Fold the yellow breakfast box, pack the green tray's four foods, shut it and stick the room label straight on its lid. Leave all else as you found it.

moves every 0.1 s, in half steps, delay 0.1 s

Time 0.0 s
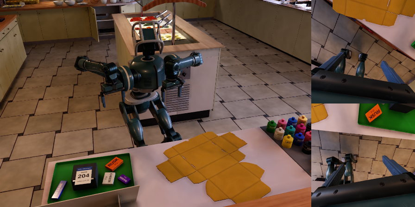C530 R435686576500600500416500446110e382643628 L519695603501600500415501447110e563652663

hold
B502502498
B506506494
B512512487
B518518480
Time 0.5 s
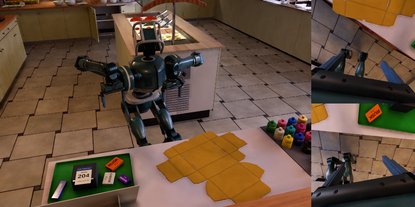C530 R436686577500600500415500447110e383643629 L520695602501600500414501448110e564652662

B524523475
B528527470
B531531466
B534533463
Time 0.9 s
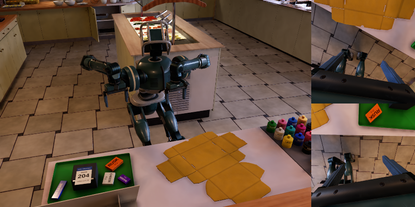C530 R441686577500600500410500455110e393643634 L527695594501600500410501457110e577652649

B536534462
B536534462
B535533463
B533532465
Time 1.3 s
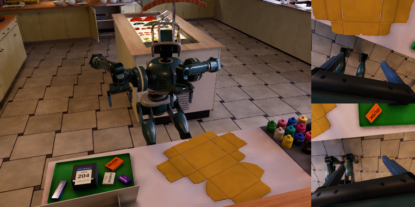C530 R446686576500600500406500465110e403643637 L534695585501600500406501466110e588652637

B530529468
B525525472
B520520478
B515515484
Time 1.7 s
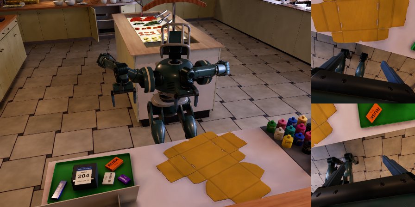C530 R451686575500600500404500473110e414643640 L539695576501600500403501475110e598652621

B510509490
hold
hold
hold
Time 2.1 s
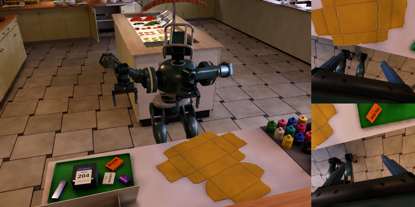C530 R453686574500600500403500476110e418643640 L541695573501600500403501477110e601652616

hold
hold
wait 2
E510506
E534519
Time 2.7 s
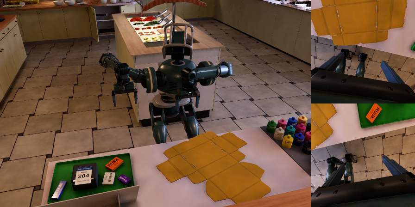C530 R452686574500600500403500476110e418643640 L540695573501600500403501477110e601652616

E561535
E577544
E572541
E548527
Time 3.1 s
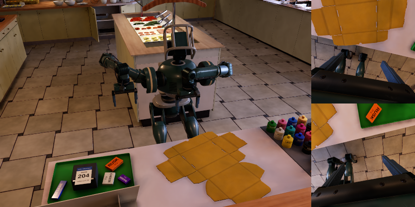C530 R453686574500600500403500476110e418643640 L540695573501600500403501477110e601652616

hold
hold
hold
hold
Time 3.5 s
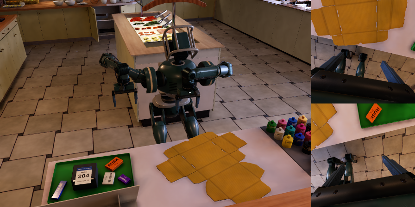C530 R453686574500600500403500476110e418643640 L540695573501600500403501477110e601652616

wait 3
L498500501500500502500
L491502502501496506500
L483504504503494511500
L473504508506490516500e504502499
L465502510507486522500e510500502
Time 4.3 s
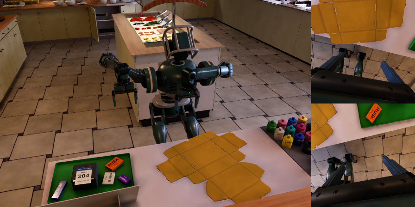C530 R453686574500600500403500476110e418643640 L538696574496600501403497475110e602653616

L457500514510482527500e510504500
L449498516513478532500e513510499
L440492518518474537500e515510497
L435484521523470541500e517512498
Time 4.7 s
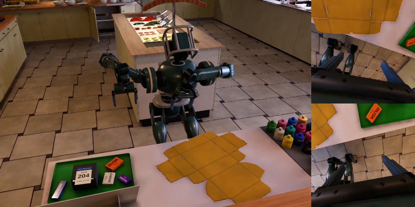C530 R453686574500600500403500476110e418643640 L529696577477597506410481461110e604654616

L433474521528464544500e519512498
L431464520534460547500e523514499
L430452518541456551500e525516500
L435440513551452552500e525516500
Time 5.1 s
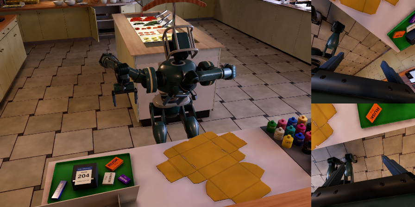C530 R453686574500600500403500476110e418643640 L513689582440579515437465431110e609657615

L441428504559450552500e525518500
L452420492567448554500e527522498
L464414479575446553500e527524498
L480412464586446554500e529522501
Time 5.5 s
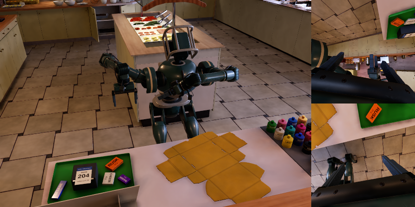C530 R453686574500600500403500476110e418643640 L502676583413548515474483405110e612660615

L494416449594446554500e528522503
L512428433598446555500e530524503
L530442419604448554500
L547464411610450554500
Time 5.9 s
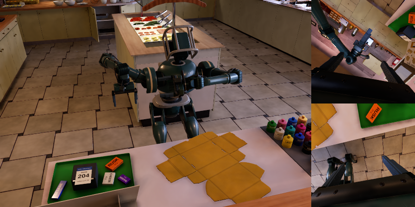C530 R452686574500600500403500476110e418643640 L500658572400506493509547412110e619664616

L560490406612452554500
L570518406614452555500
L580546410614450555500
L585572424615450553500
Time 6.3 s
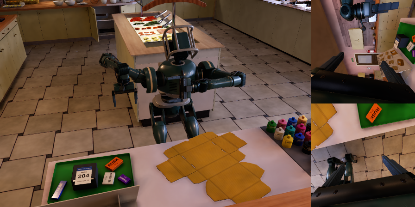C530 R453686574500600500403500476110e418643640 L514657550415491449495599490110e626671617

L588598443613450550500
L590612462612448548500e526524511
L593612482606446547500e526518512
L595602500600442547500e527516515
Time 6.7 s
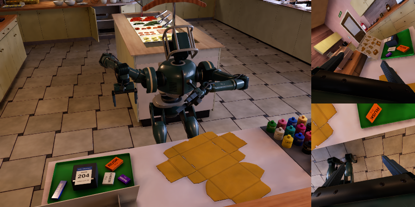C530 R453686574500600500403500476110e418643640 L533677539439520423451567556110e632676620

L596592519594438546500e529514517
L592582535588438542500
L584576551582438536500
L577572564577440531500
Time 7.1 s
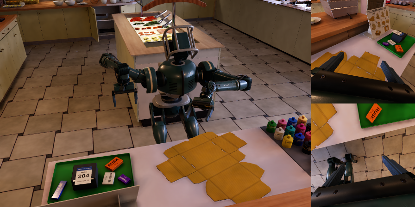C530 R453686574500600500403500476110e418643640 L553697544462557427413505549110e639680624

L571564573572442526500
L565554578566446518500e519512515
L559544580559450512500e519518515
L552536581554454507500e517512514
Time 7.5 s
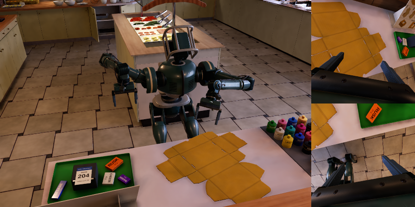C530 R453686574500600500403500476110e418643640 L568710561476584451403474503110e644683628

L547526575549460504500e512508511
L543518570543464500500e512508511
L538514565537468499500e512508511
L531508557530474497500e512506511
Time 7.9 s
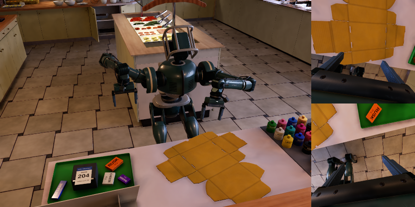C530 R453686574500600500403500476110e418643640 L577715575484595473408476470110e646684630

L527504548526478496500e506500508
L522504538522484495500e505500505
L516502527516488496500e503506503
L510498517509492498500
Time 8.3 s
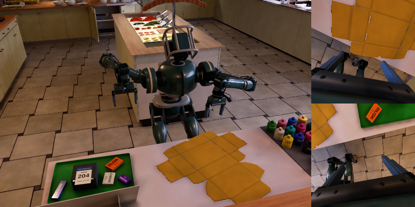C530 R453686574500600500403500476110e418643640 L584716586490599492415487449110e648685632

L506500510504496499500
hold
hold
hold
hold
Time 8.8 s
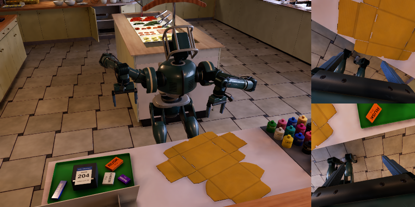C530 R453686574500600500403500476110e418643640 L585716588491599494416490447110e648685632

R499500498499500498500
R497498495496500493500
R494496492490500489500
R492496490487500486500
R493494488485500484500
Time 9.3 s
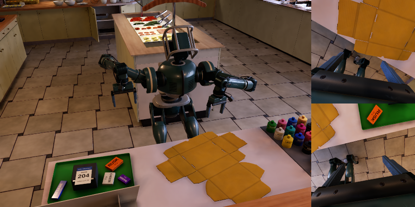C530 R452686573505600496403504476110e416646641 L585716588491599494416489447110e648685632

R492494482484498480500
R493492478481498477500
R498492475478496474500
R503490472474494471500
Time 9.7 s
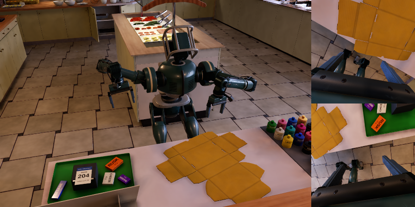C530 R450684570520597485405515474110e411655643 L585716588491599494416489447110e648685632

R508486467473494469500
R515482463471492468500e483574486
R523480458471490468500
R533478457471488468500e495582462
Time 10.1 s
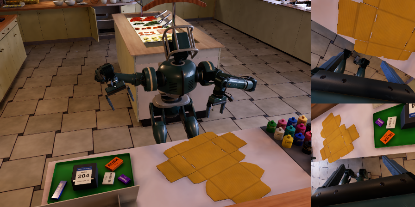C530 R452681563542585468412530464110e405671642 L585716588491599494416489447110e648685632

R542480453475488469500e506584450 L500502500
R555488452480486471500e518574436
R568506451492484475500e528566427
R582528452504484483500e538552421
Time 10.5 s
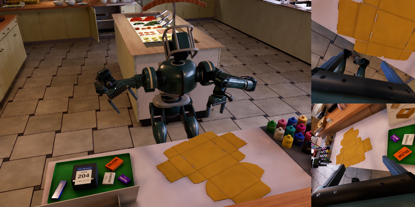C530 R462677552565564459426543448110e409692627 L585716588491599494416489447110e649685632

R592550459516484492500e544536420
R596564470525484500500e547522427
R593572482529484509500e550512430
R589572489529486517500e551502436
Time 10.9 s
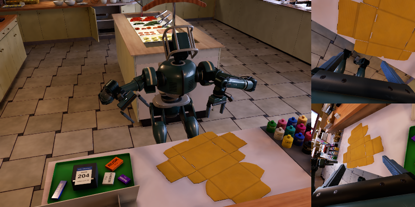C530 R482688544572565476435553446110e419697610 L585716588491599494416490447110e648685632

R587566497525486523500e552494441
R582560502521486524500e553484443
R575556504518488527500e554480447
R566548506515490530500e555474452
